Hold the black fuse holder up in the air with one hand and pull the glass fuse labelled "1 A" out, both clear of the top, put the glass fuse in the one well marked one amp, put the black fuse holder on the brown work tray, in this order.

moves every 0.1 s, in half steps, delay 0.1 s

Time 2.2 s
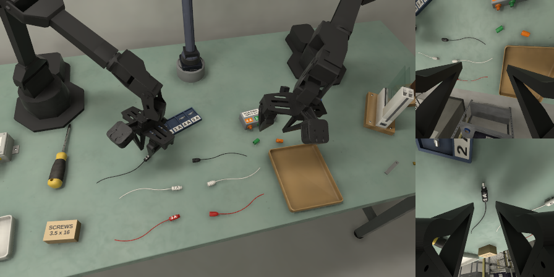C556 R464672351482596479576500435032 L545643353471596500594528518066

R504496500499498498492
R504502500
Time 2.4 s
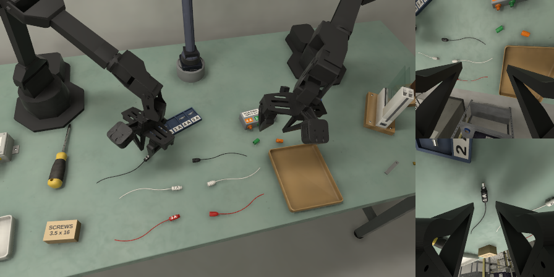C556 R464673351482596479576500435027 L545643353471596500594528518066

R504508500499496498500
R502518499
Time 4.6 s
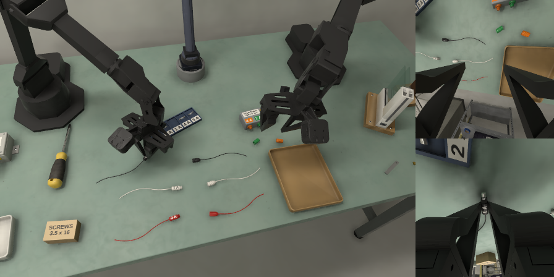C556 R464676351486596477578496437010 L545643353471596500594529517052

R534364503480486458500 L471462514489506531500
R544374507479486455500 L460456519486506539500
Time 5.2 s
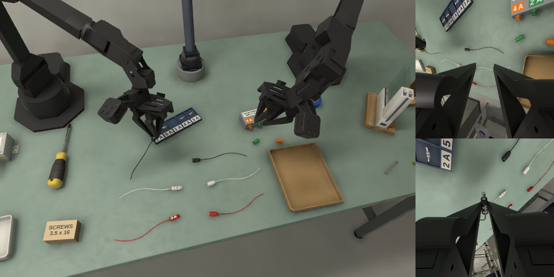C556 R475652352522590462577460450010 L536640359445584498583555508026

R601452513478482453500 L451456527488508549500
R607448515477482451500 L449458528488508549500
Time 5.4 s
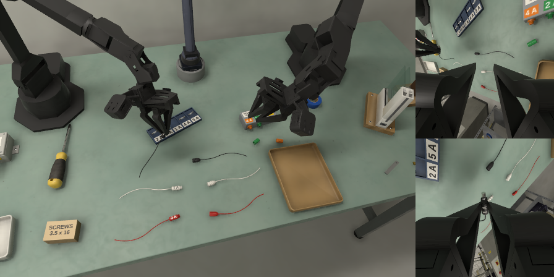C556 R481650353531586459574452454010 L533640360438578499578562505026

R609448516478482453500 L446466527490508548500
R610448518476480454500 L444476526494508546500
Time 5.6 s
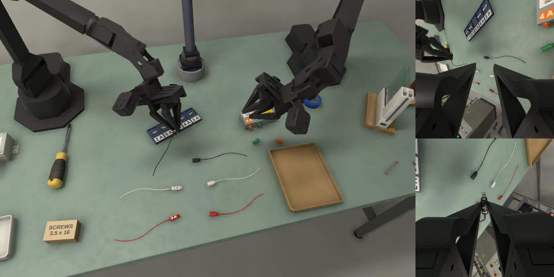C556 R488647354542579456569440459010 L529639363429570499570571502026

R606448518477482456500 L438478522494508546500
R598450515478482459500 L434478517493508544500
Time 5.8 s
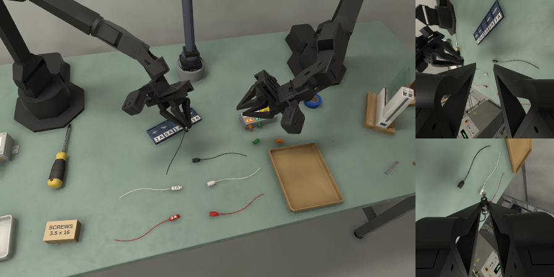C556 R498645355555569453562429467010 L524638365419559500559581498026

R579458512482484468500 L431482506492508543500
R562464508485486476500 L431480492491508541500
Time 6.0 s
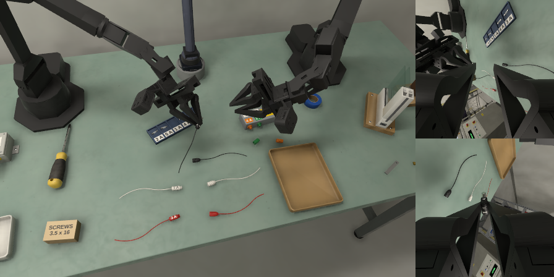C556 R504643356562562453556422472010 L519637366413550501550587494026

R544468505490490482500 L438484481493506534500
L446486475494504527500
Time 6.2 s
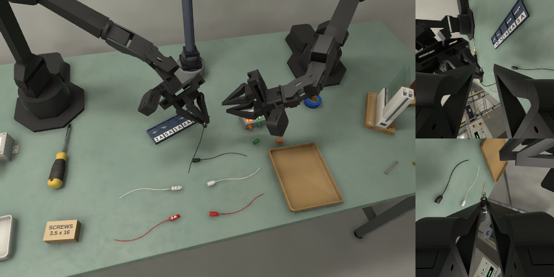C556 R506642356565559453554420475010 L515638365410544502543590493026

R519474505 L461480480
L475478487
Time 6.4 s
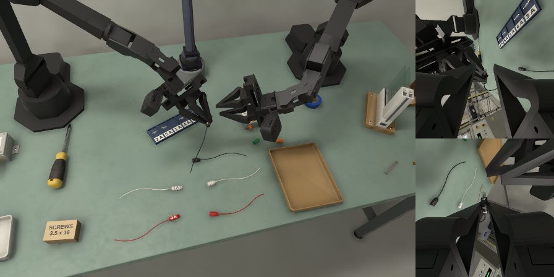C556 R508642356567557453553419477010 L511639363407538503537592492026

hold
hold
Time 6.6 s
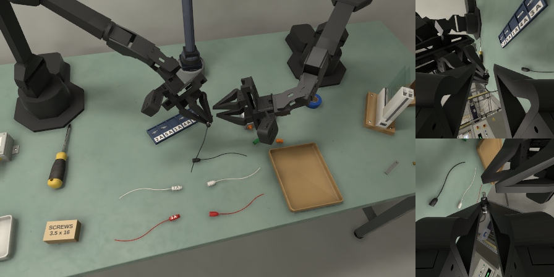C556 R508642356567557453553419477010 L510639363407537503537593492026

L488478492493500505491
L486482488493498505500
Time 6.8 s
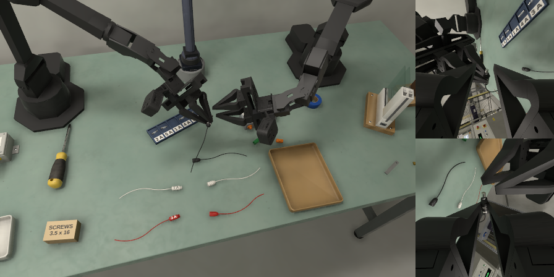C556 R508642356567557453553419477010 L510639363407537503537593492026

L483486486
L480486484493496505500
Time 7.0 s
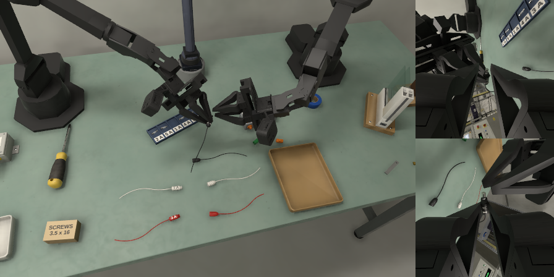C556 R508642356567557453553419477010 L510639362407537502536593492017

L481486486
L482484488491496504500
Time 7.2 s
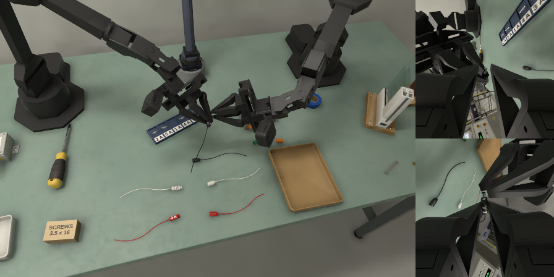C556 R508642356567557453553419477010 L509640361407537501536593492017

L485480491
L488478492493500505500
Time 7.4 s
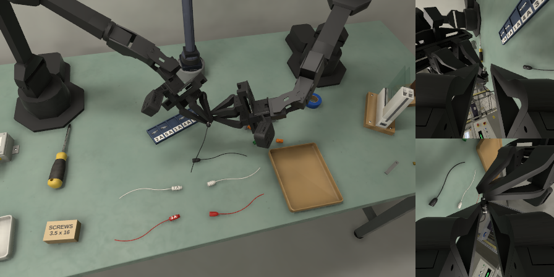C556 R508642356567557453553419477010 L508641360407537500537593492017

hold
hold
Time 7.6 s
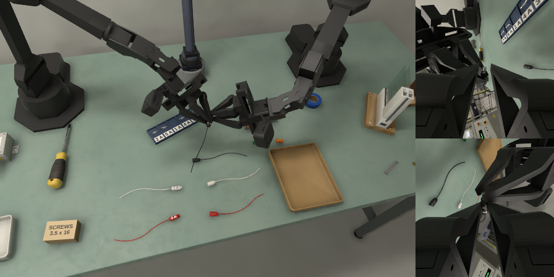C556 R508642356567557453553419477010 L508641360407537500537593492017

L497468499493500505496
L503462501493500505483
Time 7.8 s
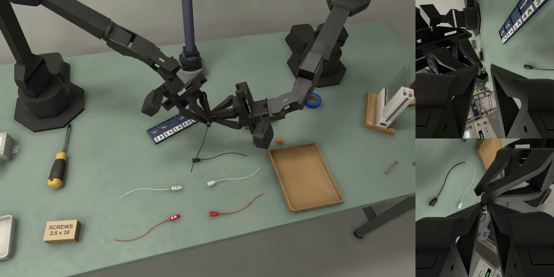C556 R508642356567557453553419477010 L508641360407537500536593492014

L503462503
hold
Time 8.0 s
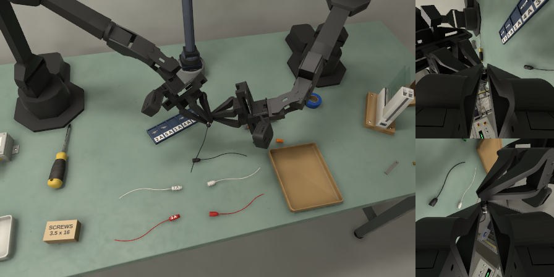C556 R508642356567557453553419477010 L508641361407537500536593492004

hold
R509476501 L503462501
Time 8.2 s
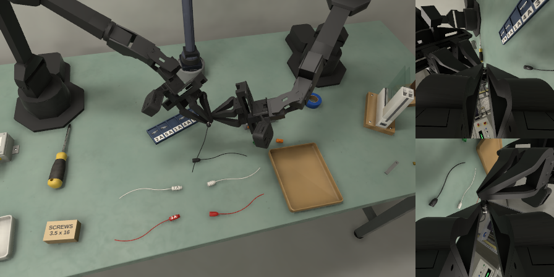C556 R508642357567557453553419477010 L508641361407537500536593492004

R504478490498502496500 L501464506493500505500
R498478475497504497500 L499464513493504505500
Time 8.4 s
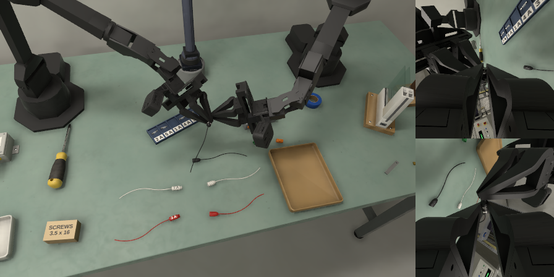C556 R508642357567557453553419477010 L508641361407537500536593492004

R491480465495508498500 L495464519493506505500
R485480454495510498500 L492466527493508505500
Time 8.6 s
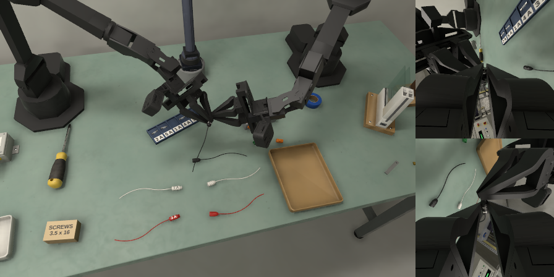C556 R508642357567557453554419477010 L508641361407536500536593492004

R480482443496514500500 L490466533495510504500
R474484435496516500500 L488468538495510504500
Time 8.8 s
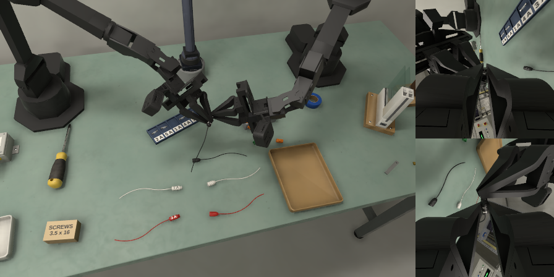C556 R508642357567557453554419478010 L508641362407536501536593491004

R471486432496516500500 L485468541495512504500
R479484455497510499500 L488466533
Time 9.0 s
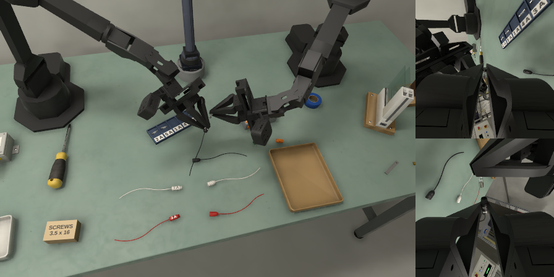C556 R505642350564558449553419475010 L507641364407536503536593491004

R488486477 L494466522
L497466512493504505500
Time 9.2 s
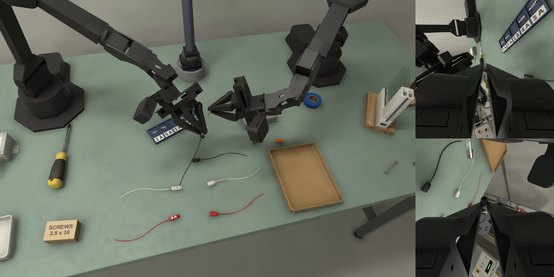C556 R504642347562558447553419474010 L506641367407536506536593490004

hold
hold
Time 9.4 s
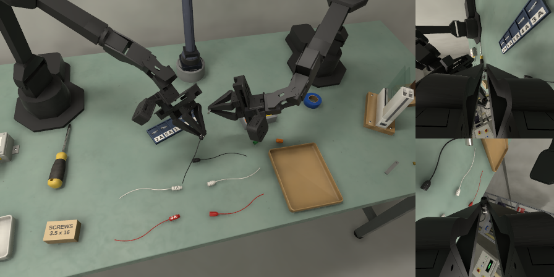C556 R503643347562558447553419474010 L506641367407536506536593490004

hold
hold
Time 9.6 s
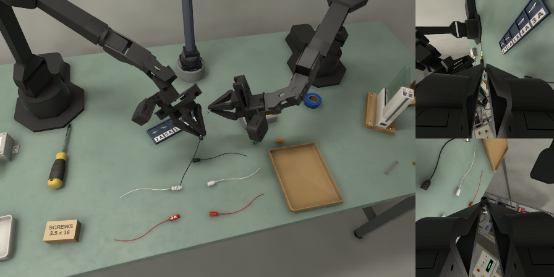C556 R503643347562558447553419474010 L506641367407536506536593490004

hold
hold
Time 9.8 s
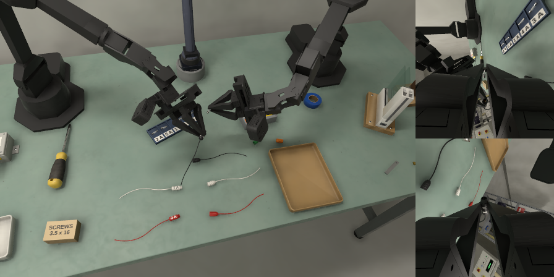C556 R503643347562558447553419474010 L506641367407536506536593490004

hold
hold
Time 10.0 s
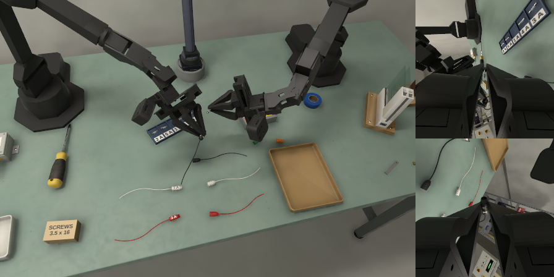C556 R503643347562558447553420474010 L506641367407536506536593490004

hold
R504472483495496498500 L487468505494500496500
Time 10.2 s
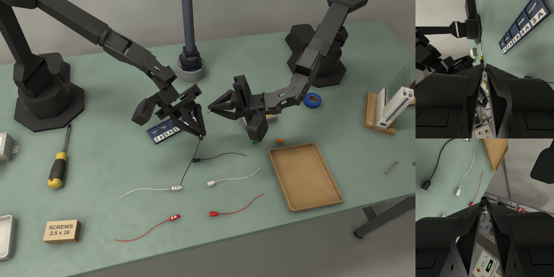C556 R503643347562558447553420474010 L506641367407536506536593490004

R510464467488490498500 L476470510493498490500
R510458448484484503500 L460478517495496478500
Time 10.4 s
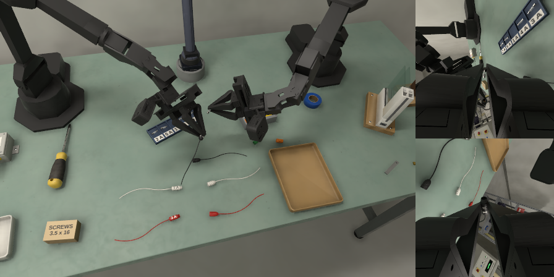C556 R503643347562558447555420476010 L506642368408538506538592491004

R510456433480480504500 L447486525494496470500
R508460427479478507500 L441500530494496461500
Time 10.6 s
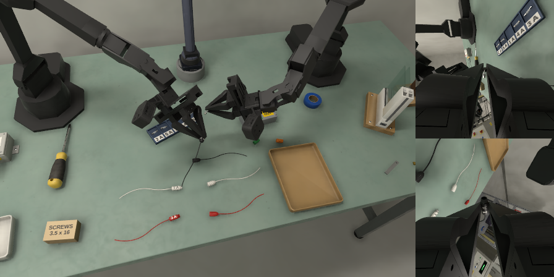C556 R504641342563557448559421485010 L503644369412547506547588494004

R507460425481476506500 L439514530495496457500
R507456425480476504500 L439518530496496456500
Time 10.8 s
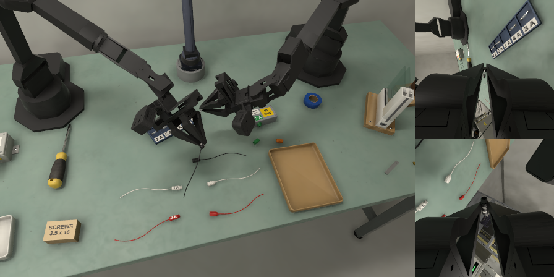C556 R504640337565557449564423494010 L499646372419558505558581496004

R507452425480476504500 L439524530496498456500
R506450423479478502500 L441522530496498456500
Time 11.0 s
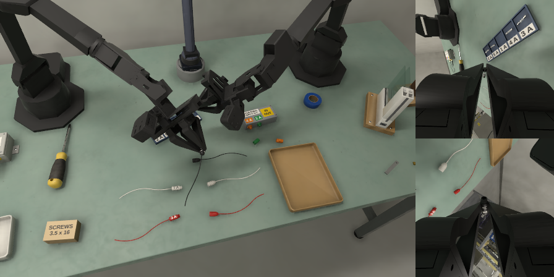C556 R504638331566557451567426504010 L494650375427568505568573498004

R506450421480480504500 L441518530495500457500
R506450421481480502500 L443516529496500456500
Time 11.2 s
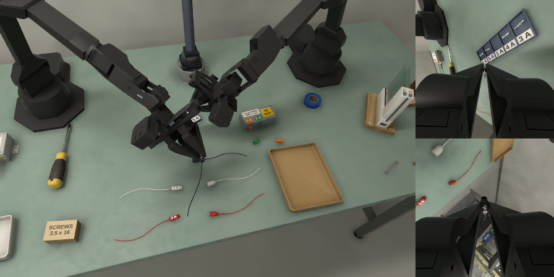C556 R504637326568557453569429514010 L490653378436577505577564500004

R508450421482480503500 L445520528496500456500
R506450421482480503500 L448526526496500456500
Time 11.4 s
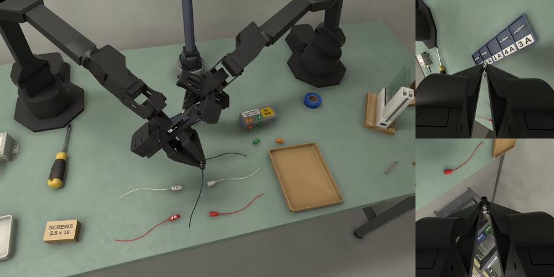C556 R504635320569556454570433523010 L487657380447585505585553501004

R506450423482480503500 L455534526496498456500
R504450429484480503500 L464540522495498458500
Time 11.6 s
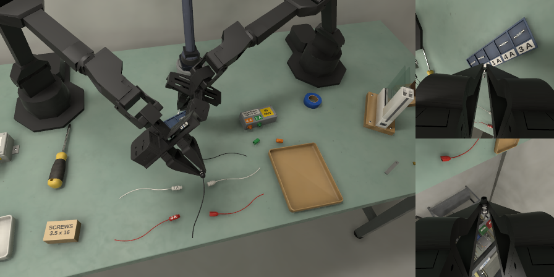C556 R504633315570556456571436531010 L483661383459591505591541502004

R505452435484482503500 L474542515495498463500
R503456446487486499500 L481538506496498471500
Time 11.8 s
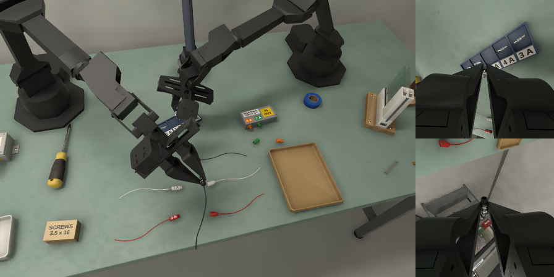C556 R504632310571556458570440538010 L481666385470595505595530502004

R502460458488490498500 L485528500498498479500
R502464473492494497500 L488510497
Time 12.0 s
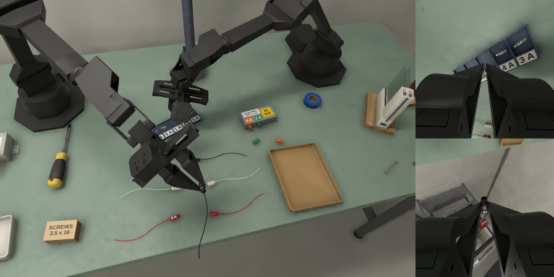C556 R504631307572556459570441541010 L481670385476597505597524503004

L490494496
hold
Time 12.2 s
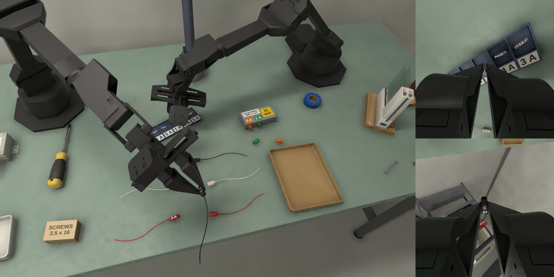C556 R504630306572556459569442543010 L481673385480598505598519503004

hold
hold
R502470490 L484482498495500504500
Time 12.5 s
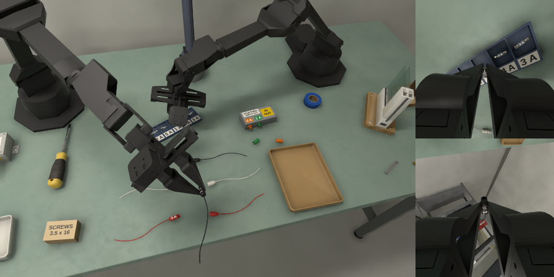C556 R504630306572557460569442543010 L481673385481598505598519503004

L480490500
L478498500
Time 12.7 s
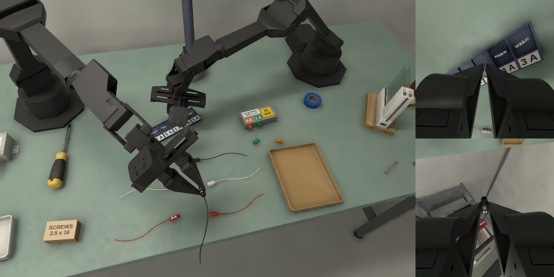C556 R504630306572557460569442543010 L481673385481598505598519503004

L477502501495500504500
L482504503494500502500
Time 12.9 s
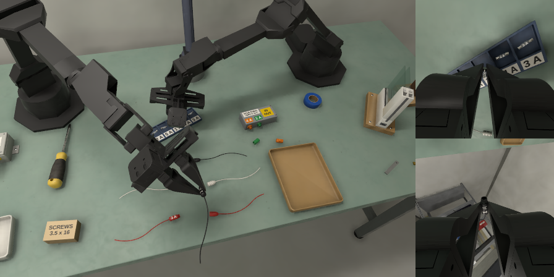C556 R504630306572557460569442543010 L480675385482598505598518503004

L488506503496500502510
L491498504496500502506
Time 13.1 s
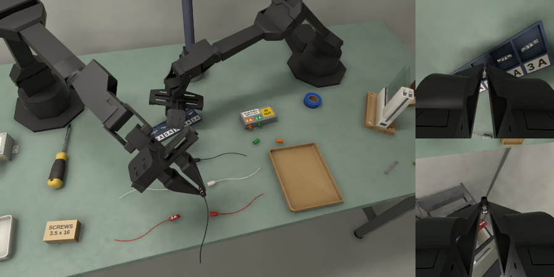C556 R504630306572557460569442543010 L479678386482598504598518503006

hold
hold
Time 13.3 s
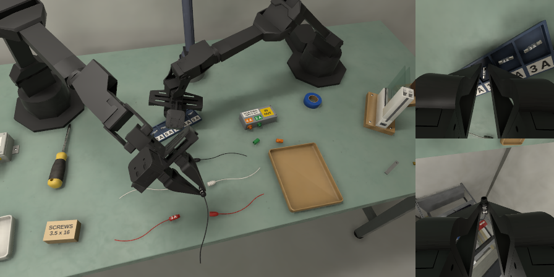C556 R504630306572557460569442543010 L479678386482598504598517503010

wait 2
L487440501496500506500
R506470493494500496500 L487396499495500509540
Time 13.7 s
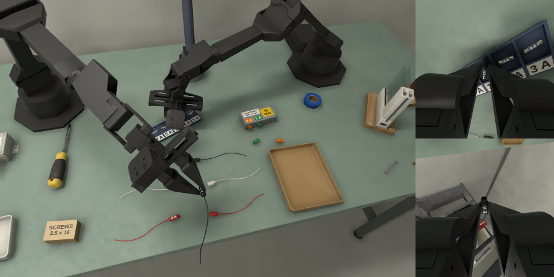C556 R504630306572557460569442543010 L479678386483598504598517503010

R525474509491496495500 L503360501495502509540
R551478528486490497500 L525340502493504509540
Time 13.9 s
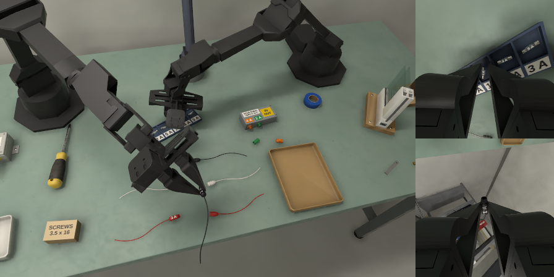C556 R504630305572557460569442543010 L480676386484599504599516503019

R584484555482482499500 L550334509494502511540
R612488578477474503500 L575344512493502509534
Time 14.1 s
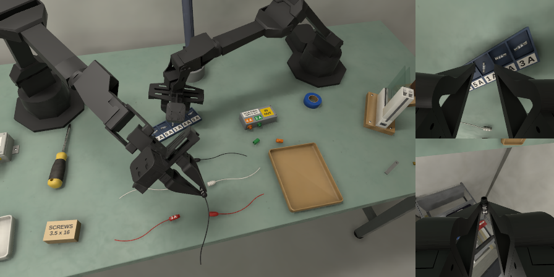C556 R507631306572556460569444546010 L481666387483598504599517502037

R626494592476470506500 L591360515497500508500
R627496594475468507500 L599366519
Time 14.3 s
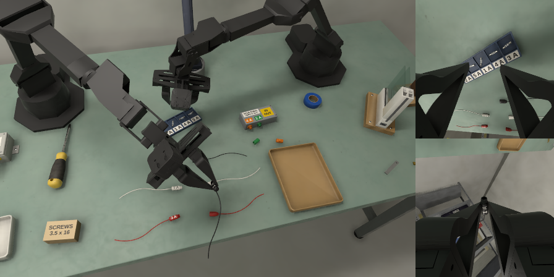C556 R515633313574556462567448553010 L487657389483598504598517501055

R624496591475470507500 L602370524
R621498590473470507500 L603372528
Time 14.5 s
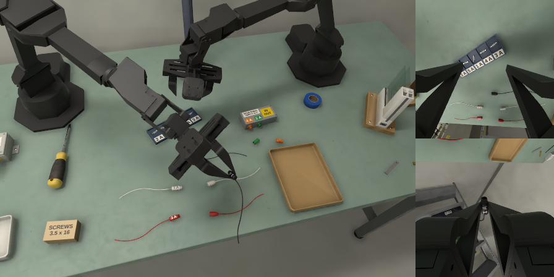C556 R522634318575556465564452559010 L493651390482598504598518501066

R622496592475470507500 L603374528496500506500
R622494593473470507500 L603380528
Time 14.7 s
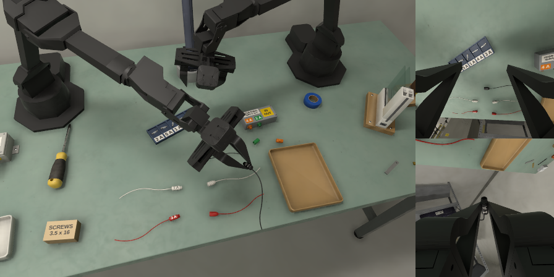C556 R531637325575557467561458567010 L501643392482598504598518502066

R623492595475470507500 L597388524
R621496594472470505500 L587400521
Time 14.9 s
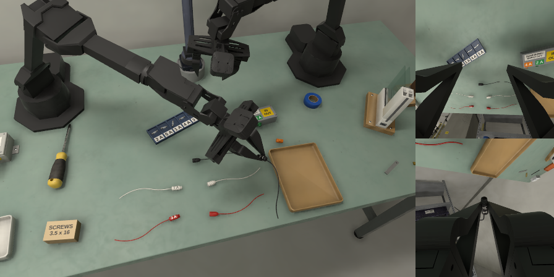C556 R542639334576558471555466576010 L510634394482598504598518501066

R615508590472470505500 L571416518
R604524582472470505500 L556432513497500503500
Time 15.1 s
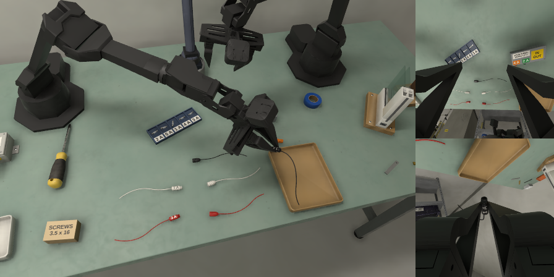C556 R551642341576559473550473582010 L517628396482598504598518502066

R584550564476472506500 L537450510
R563572545480474504500 L522464506
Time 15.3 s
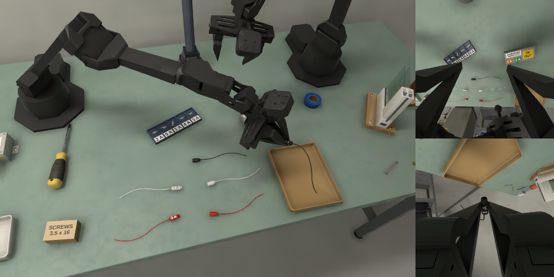C556 R559646348577559475544480588010 L520624397482598504598518502066

R537588521486480502500
R519592503490486502500
